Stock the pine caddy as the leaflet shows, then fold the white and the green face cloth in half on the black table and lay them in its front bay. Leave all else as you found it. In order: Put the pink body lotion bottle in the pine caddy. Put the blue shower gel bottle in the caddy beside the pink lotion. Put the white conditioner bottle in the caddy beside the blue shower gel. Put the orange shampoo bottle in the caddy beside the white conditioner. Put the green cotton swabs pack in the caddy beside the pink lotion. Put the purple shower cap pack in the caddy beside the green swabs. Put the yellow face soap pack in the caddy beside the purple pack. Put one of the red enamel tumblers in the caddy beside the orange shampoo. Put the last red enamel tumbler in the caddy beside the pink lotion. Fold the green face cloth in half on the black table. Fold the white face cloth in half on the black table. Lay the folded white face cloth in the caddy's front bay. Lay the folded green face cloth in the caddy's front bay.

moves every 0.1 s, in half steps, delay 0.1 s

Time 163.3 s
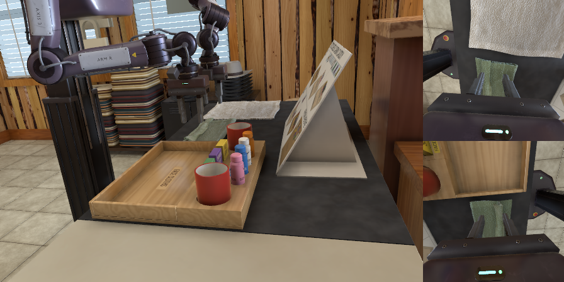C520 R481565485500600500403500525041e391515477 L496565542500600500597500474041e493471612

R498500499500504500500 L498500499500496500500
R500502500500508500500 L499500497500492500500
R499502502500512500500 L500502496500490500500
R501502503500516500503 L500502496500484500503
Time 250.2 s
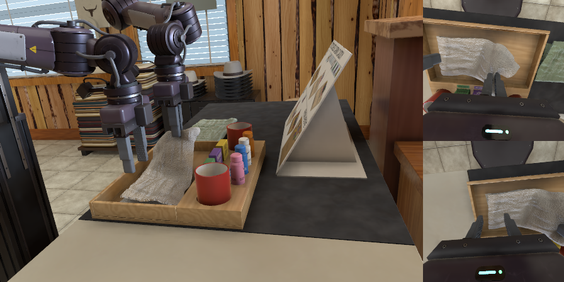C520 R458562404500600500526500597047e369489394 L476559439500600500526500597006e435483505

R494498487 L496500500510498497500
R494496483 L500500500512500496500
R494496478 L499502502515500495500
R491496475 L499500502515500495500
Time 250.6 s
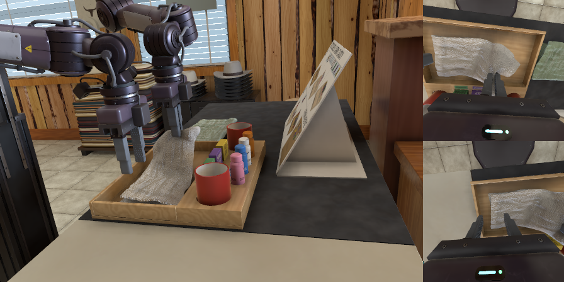C520 R457561400500600500526500597047e368489394 L475559439502600508525491596006e435484501

R488494470 L497500501517500496500
R489492468 L499500502517500496500
R487494463 L499500502515500495500
R486494458 L499500504515500495500
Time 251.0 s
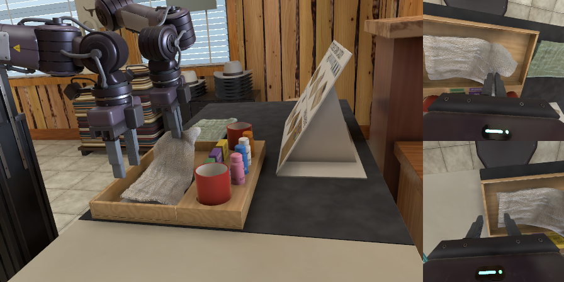C520 R455560393500600500526500597047e365488394 L476559440505598520525479595006e435483496

R487492456 L499498504515500495500
R486492454 L499498502515500495500
R487492456 L497500501515500495500
R488492461 L499500504517500496500
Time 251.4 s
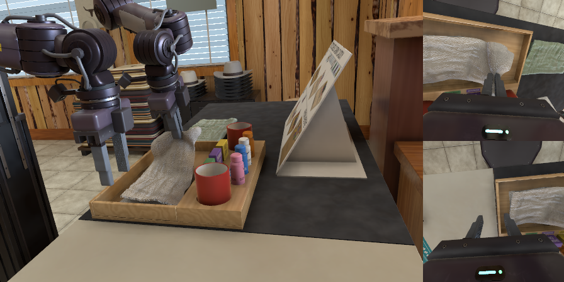C520 R452559384500600500525500597047e364488396 L476560440508595530524469592006e436482492

R489492463 L499498502517500496500
R490494466 L499498502515500495500
R491494473 L497500503514500497500
R492494477 L499500504514500497500
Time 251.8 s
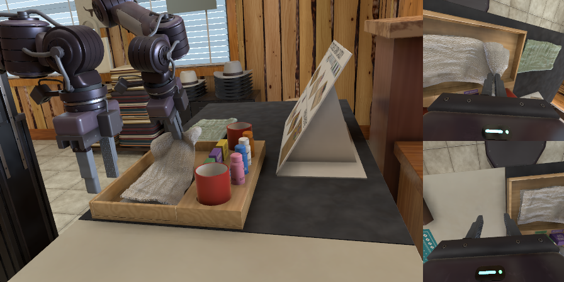C520 R450558376500600500526500597047e363488397 L476560440511591541523457588006e437481487

R492496482 L499498502515500495500
R495496485 L499498504512502496500
R497496490 L499496504510502497500
R498496495 L499496504505500498500
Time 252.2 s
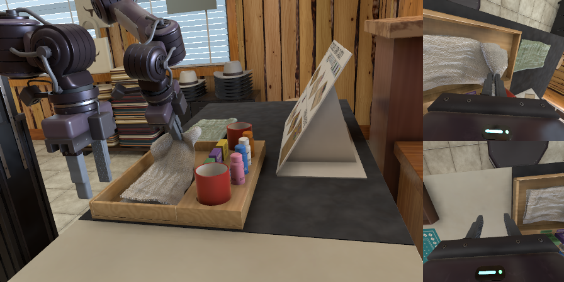C520 R449557371500600500525500597047e363488398 L475560440513585550522448582005e438479482

R496498499
hold
L499500502
hold
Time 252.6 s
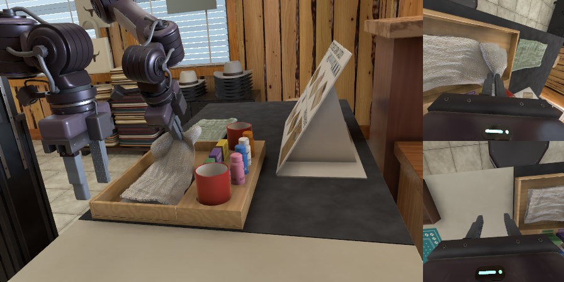C520 R449557370500600500526500597047e363488398 L476560440514584552521446581005e438479481

hold
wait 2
R499498502 L497498503
L498498506
hold
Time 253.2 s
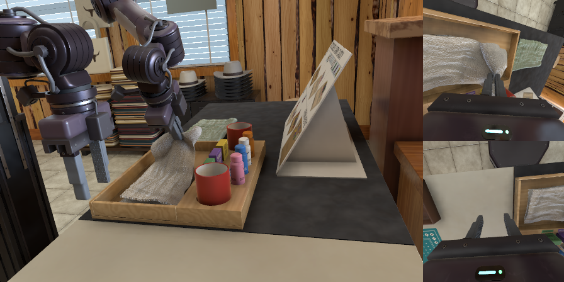C520 R449557370500600500526500597047e363488398 L475560440514584552521446581005e438479481

hold
hold
R499498502
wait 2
L501502509
L505506515
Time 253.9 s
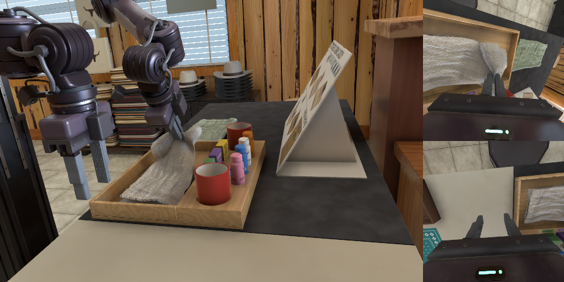C520 R449557370500600500526500597047e363488398 L476560441514584552521446581005e438479482

R499498504 L507510520
L506514522
L505514519
L504514517
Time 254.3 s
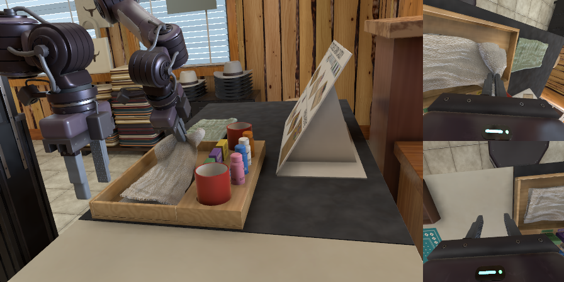C520 R449557370500600500526500597047e363488398 L477563445514584552521446581005e440479484

L505516515
L503516514
L502514512
L503510510e512492492
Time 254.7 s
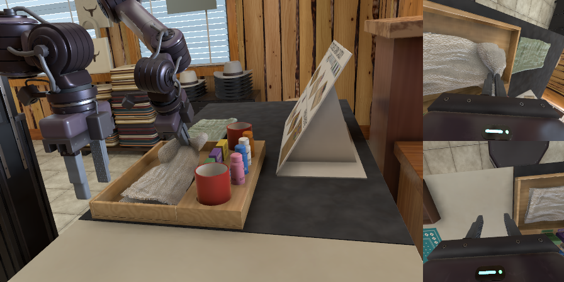C520 R449557370500600500526500597047e363488398 L478567447514584552521446581005e441478485

L502504507e510492491
Le502496494
hold
hold
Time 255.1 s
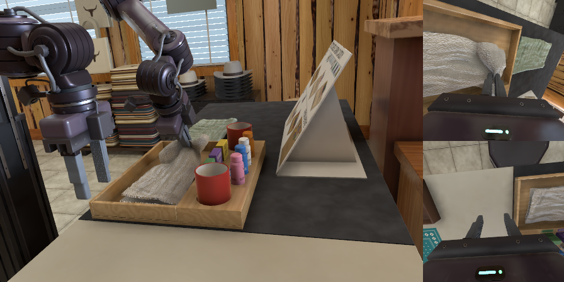C520 R449557370500600500526500597047e363488398 L479568448514584552521446581005e443477485

hold
hold
L497506501
L497512501
L498512499
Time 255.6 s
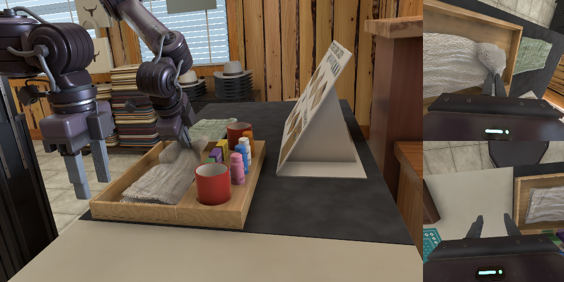C520 R449557370500600500526500597047e363488398 L479569448514584553521446581005e443477484

L498512499
L499512502
L500514500
L500514500
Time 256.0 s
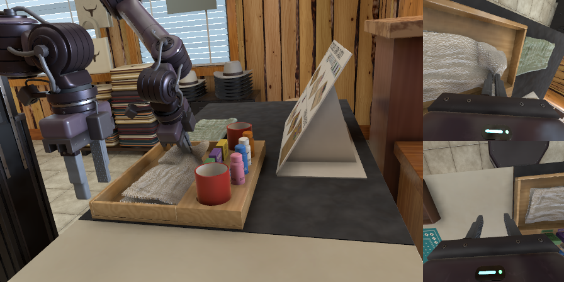C520 R449557370500600500526500597047e363488398 L479572448514584552521446581005e443476482

L498512499
L498512499500500500500
L497512501
L499512502
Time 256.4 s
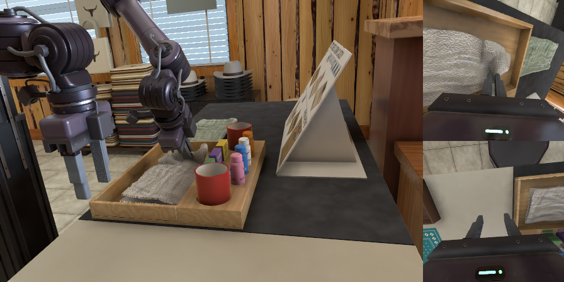C520 R449557370500600500526500597047e363488398 L479575447514584553521445581005e443475479

L500510500
hold
hold
hold
R500498504 L497500503497500501500
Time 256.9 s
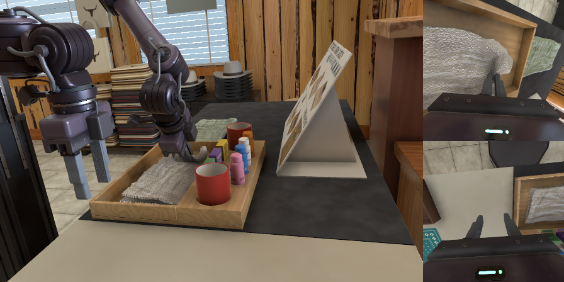C520 R449557370500600500526500597047e363488398 L479577447514584553521446581005e443474477

R501498509 L497500503495500502500
R501500513 L499500504488500502500
R502500516 L499502504484500502500
R503502520 L498502506483500506500
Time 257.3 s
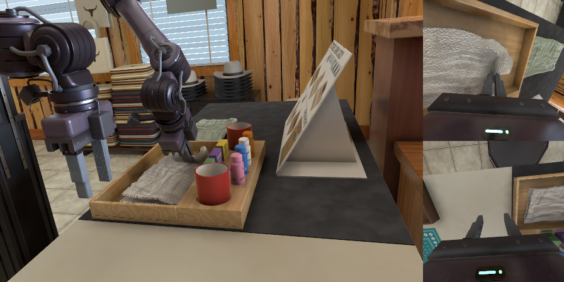C520 R449557371500600500526500597047e363488398 L479577447513586549522450584005e444475481

R504502523 L499500504483500506500
R504502523 L499502504481500505500
R505500521 L497502503479500505500
R505500521 L497502503479498505500
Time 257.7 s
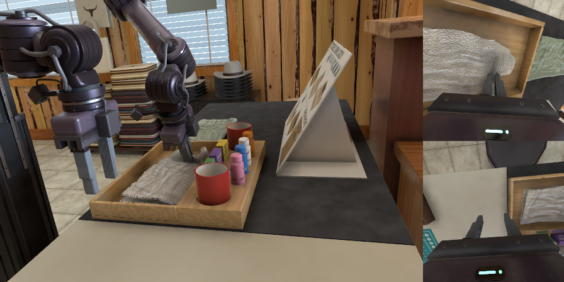C520 R450558376500600500526500597047e363488397 L479578447509593535524464590005e444478493

R504502523 L499502504481500505500
R504502523 L497502501481500505500
R505502521 L497502501481500505500
R505502521 L499502502481500505500
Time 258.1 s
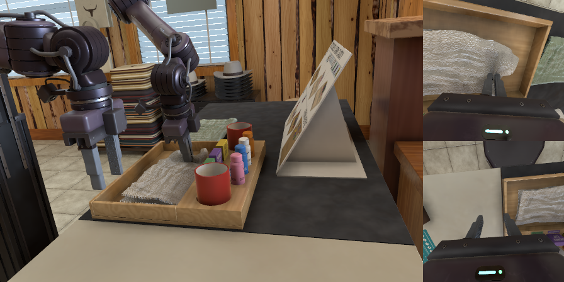C520 R451558380500600500526500597047e363488396 L479578447506597522525477594005e444479500

R503500520 L499502502481500505500
R503500520 L497500503481500505500
R503502520 L499500504483500504500
R503502519 L499502502486500503500
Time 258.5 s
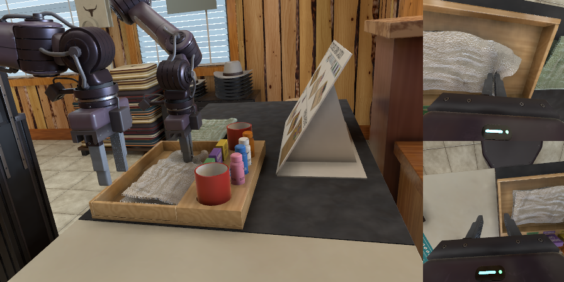C520 R453559385500600500526500597047e364488395 L479578448502600508525492596005e443479507

R503500514 L498506499490500503500
R501500509 L497510501495500502500
R500500504 L497512501
L497510501
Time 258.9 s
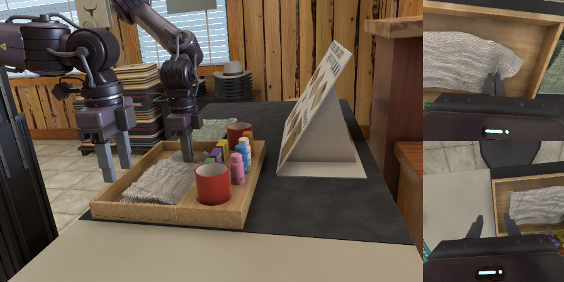C520 R453559388500600500526500597047e364488395 L479579448500600500526500597005e443479510

hold
R499500502
hold
hold
hold
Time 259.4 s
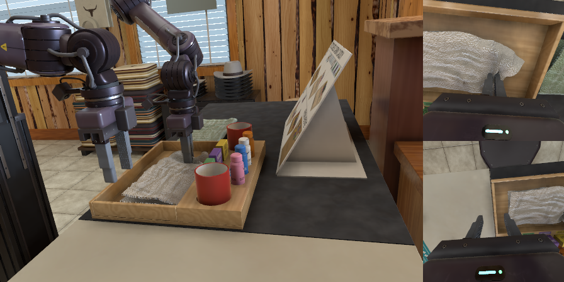C520 R454559388500600500526500597047e365488395 L479580448500600500526500597005e443479510

R498498499
hold
hold
hold
L497508501500500500510
L497508501500500500505
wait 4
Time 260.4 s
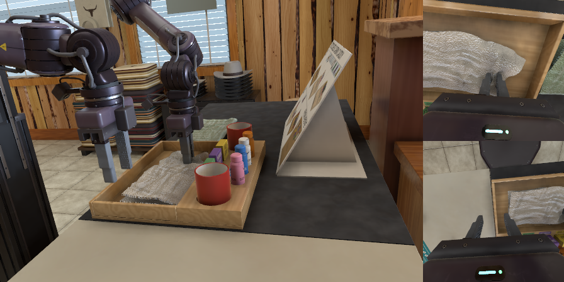C520 R454559388500600500526500597047e364488395 L479580447500600500526500597010e443479509

hold
hold
L498506506500500500505
hold
L499506508500500500511
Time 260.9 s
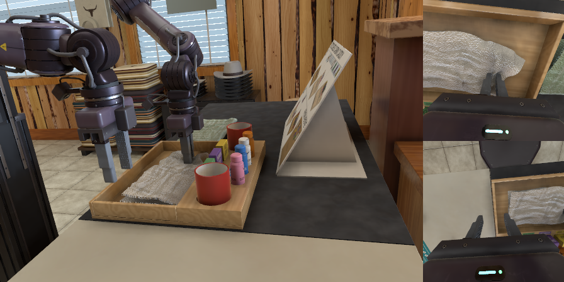C520 R454559388500600500526500597047e364488395 L479580447500600500526500597009e443479510

L498506510
L497506512502498501507e506496500
L497506512
L499506513500500500505
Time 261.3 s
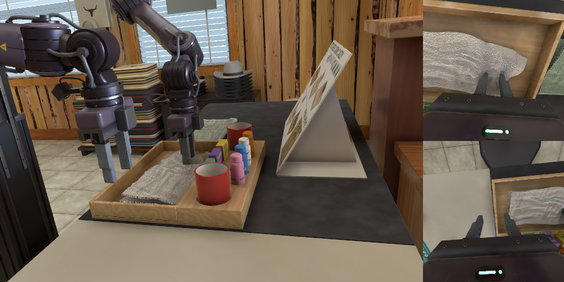C520 R454559388500600500526500597047e364488395 L479580448500600500525500597025e444479510

L500506511
L498506510500500500506
L498506510
L499506513502500501505
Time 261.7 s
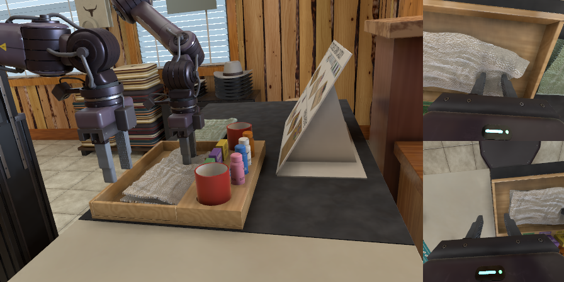C520 R453559388500600500526500597047e364488395 L480580449500600499525501597035e444479511

L499506513
L499506513503500499505
L499504513
L498504510500500500500
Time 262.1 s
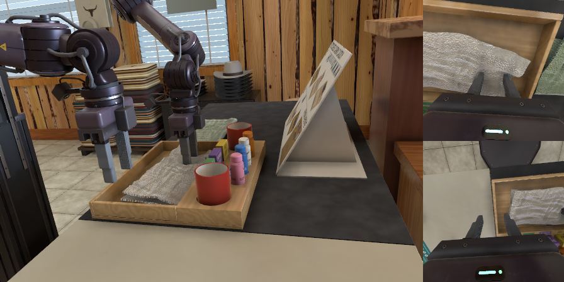C520 R454559388500600500526500597047e364488395 L480580451500600500525500597043e444478512

L498504510
L498504510
hold
hold
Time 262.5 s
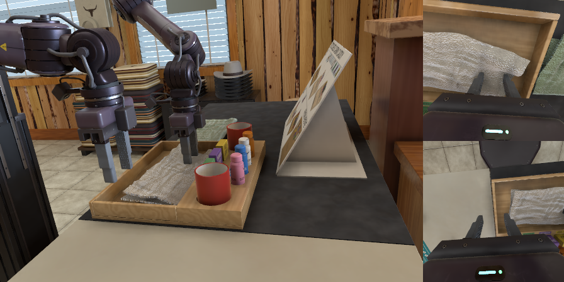C520 R454559388500600500526500597047e364488395 L480580452500600499525501597044e444478513

hold
R500500506 L499496504
R503502514 L498488506
R505502521 L497480503
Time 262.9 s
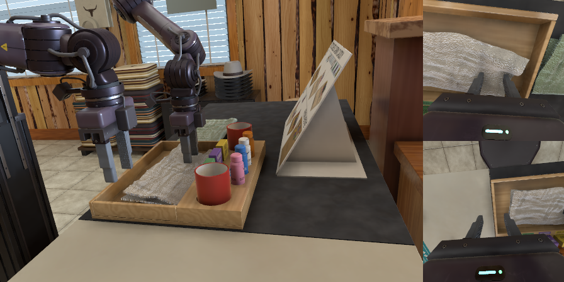C520 R454559389500600500526500597047e364488395 L480579452500600500525500597044e444478513

R505502526 L496474500
R506504528 L492472503
R505504530 L489470506
R505504532 L482466508
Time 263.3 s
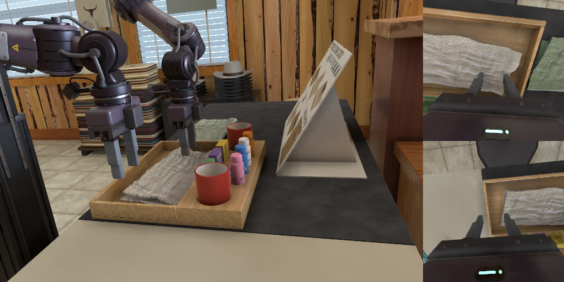C520 R456560395500600500526500597047e366488394 L479574453500600500525500597044e443478516

R505504530 L474462511
R506504528 L472464511
R505502526 L479470511
R503502520 L484480507
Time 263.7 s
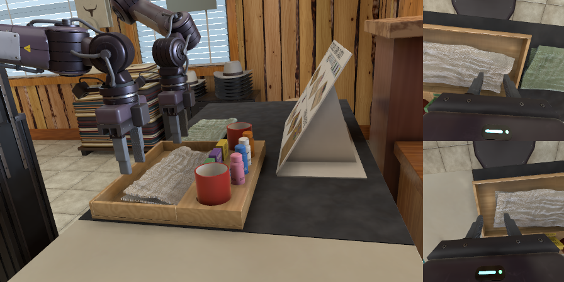C520 R457561401500600500525500597047e368489394 L474566455500600500525500597044e440478521

R502502512 L490486505
R502500505
R499498502 L496498500
hold
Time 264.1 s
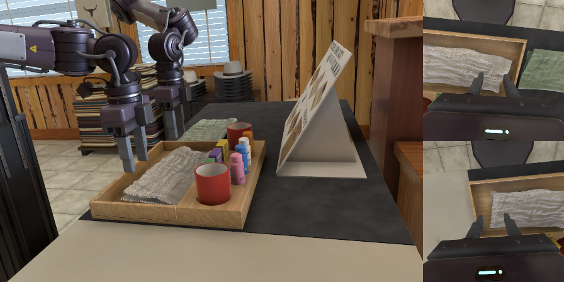C520 R458562404500600500526500597047e369489394 L473564456500600500525500597044e439479523

hold
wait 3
L499498497
hold
hold
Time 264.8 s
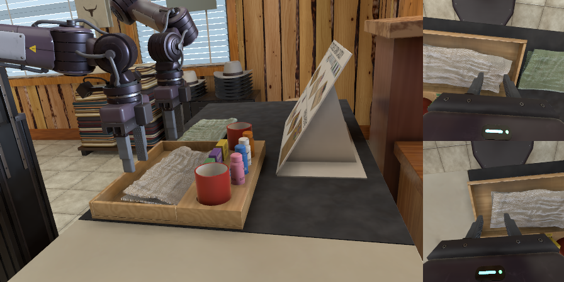C520 R458562404500600500526500597047e369489394 L473564456500600500525500597044e439479523

hold
L497500501500504500500
L499500502500508500500
L499502502500512500500
L499502504500516500500
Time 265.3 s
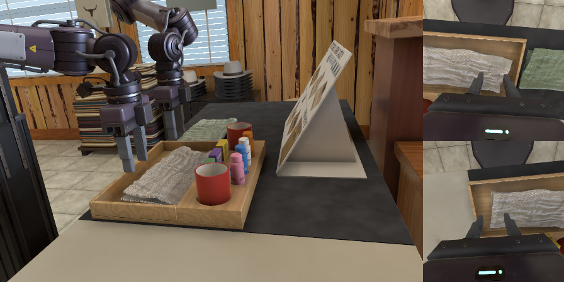C520 R458562404500600500526500597047e369489394 L473564456500600500528500596044e439478523

L498504506500520500500
L500504506500526500500
L500504506500530500500
L502504507501532498497e519486505
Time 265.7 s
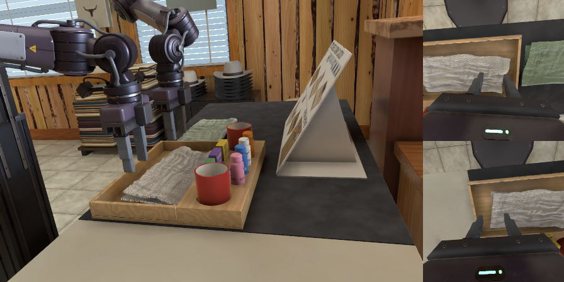C520 R458562404500600500526500597047e369489394 L473565457500600500546500589044e441477524

L499506508501534498500
L500504506500536500500
L499506508500536500500
L501506509500534500500
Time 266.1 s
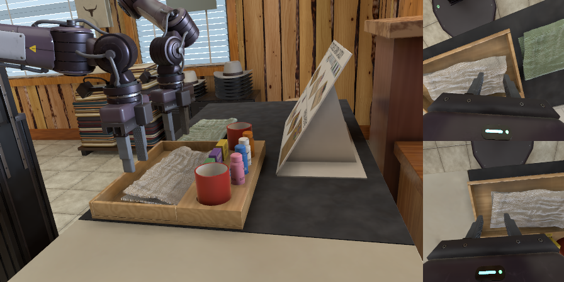C520 R458562404500600500526500597047e369489394 L473566458500600500568500573041e445474526

L500504506500534500500
L500504506500534500500
L500504506500534500500
L499506508500534500500
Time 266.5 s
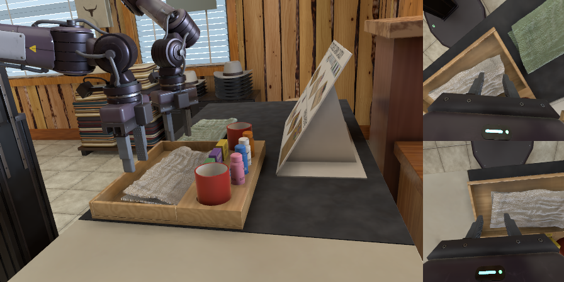C520 R458562404500600500526500597047e369489394 L474568460500600500585500553041e447472527

L499506508500534500500
L500504506500532500497
L500504506500534500500
L500504506500534500500
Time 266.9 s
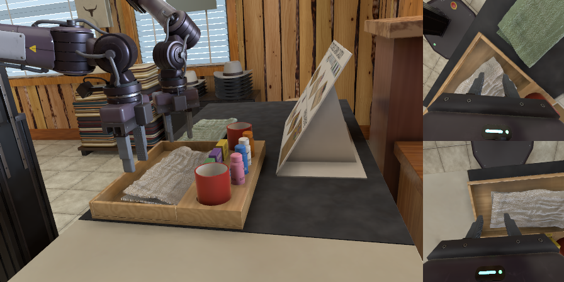C520 R458562404500600500526500597047e369489394 L474569462500600500595500533041e448471527

L500506506500534500500
L499506508500534500500
L501504509500534500500
L502504507500532500500
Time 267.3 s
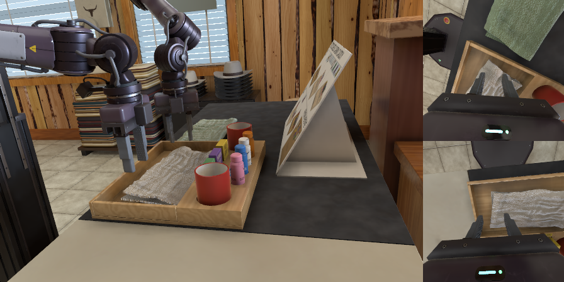C520 R458562404500600500526500597047e369489394 L474571463500600500600500506038e451469528

L498504506500528500500
L499504504500526500500
L499502504500520500500
L499500502500514500500
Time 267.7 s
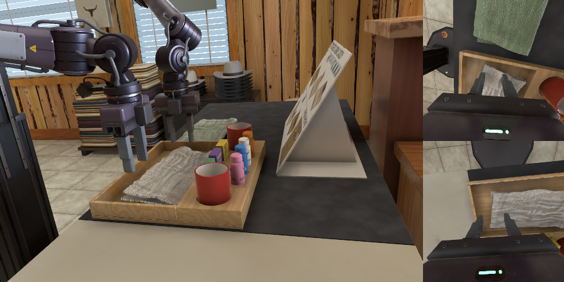C520 R458562404500600500526500597047e369489394 L474572465500600500599500483038e452467528

L497500501500510500500
L497500501498506499500
hold
hold
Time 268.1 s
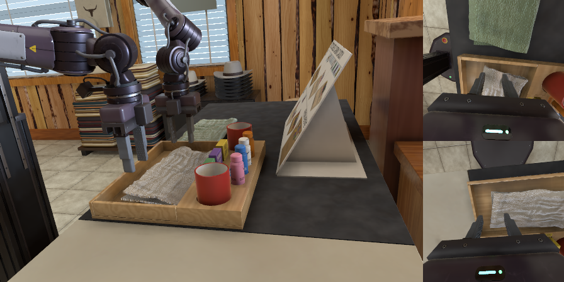C520 R458562404500600500526500597047e369489394 L475572465500600500597500475038e453467529

hold
L500508500
L500516500
L496520499
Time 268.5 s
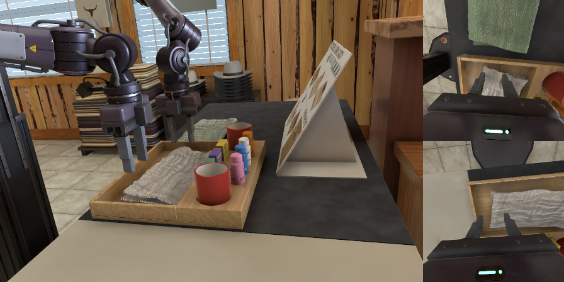C520 R458562404500600500526500597047e369489394 L475574465500600500597500475038e452467528

L496520499
L496522499
L498522499
L498518499
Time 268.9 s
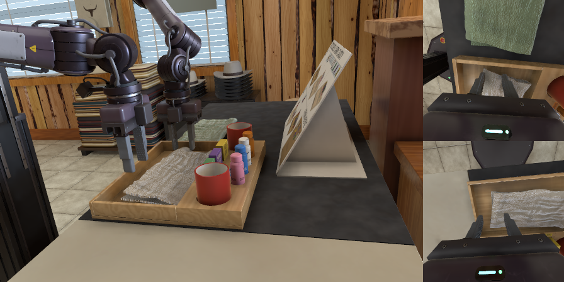C520 R458562404500600500526500597047e369489394 L475578465500600499597500475038e452469526

L498512499501502498497
L498508499
hold
L497504501500500500490
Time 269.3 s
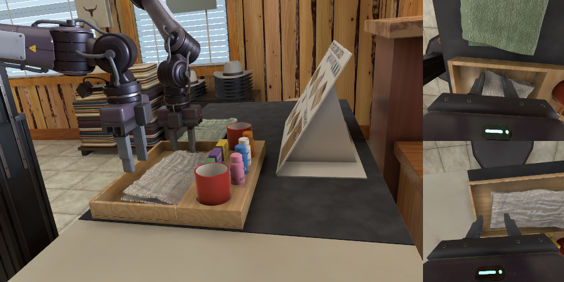C520 R458562404500600500526500597047e369489394 L475581465501600500597499474037e452469525

hold
L495504502501500503510
hold
hold
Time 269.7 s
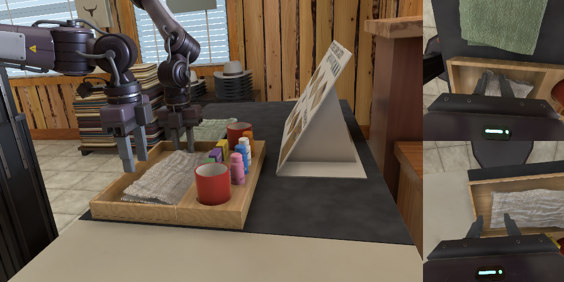C520 R458562404500600500526500597047e369489394 L475581465501600499597499474028e452469525

hold
hold
hold
L502504501502500501490
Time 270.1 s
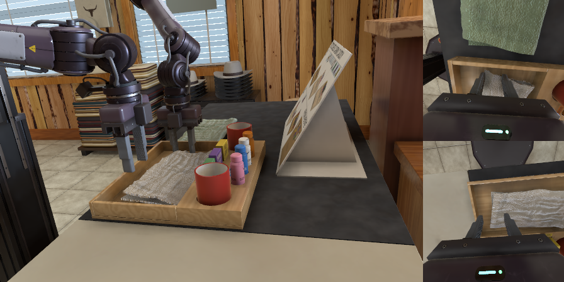C520 R458562404500600500526500597047e369489394 L475581465500600499597500474037e452469525

L504504500502500501490
L504504500500498500490
hold
L499504502502500501490
